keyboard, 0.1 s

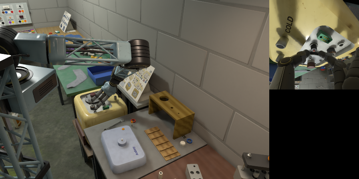R -226 831 1220, -44 88 19, -52 -8 -85, 27, tips 0 -26 176, 30 128 154, 0 24 178, -30 123 159. Camera 878, 0 52 85, 100 0 0

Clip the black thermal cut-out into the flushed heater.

> r1 k2 e2 l3
